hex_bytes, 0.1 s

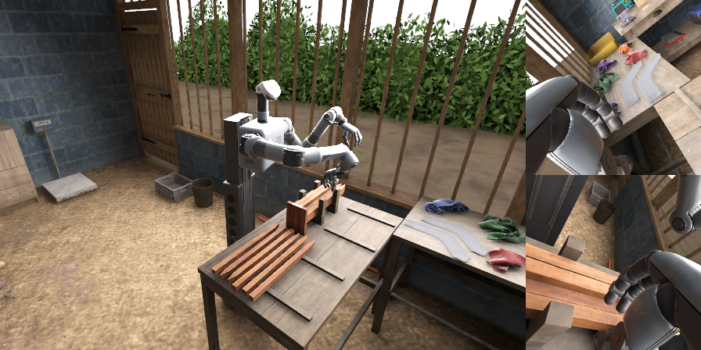R 372 789 1457, 1 100 0, -46 1 89, 32, tips 17 22 123, 26 70 124, 6 71 124, -15 71 121. L 554 647 1762, 15 98 -12, -77 19 60, 32, tips 17 -23 123, 26 -71 125, 6 -71 124, -15 -72 121. Base. Camera 1815, 0 44 90, 100 0 0

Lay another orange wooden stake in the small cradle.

8687298028058069A2AC3800800800800800800800800800800800800800800800800800800AA2800800800800800800800800800800800800800800800
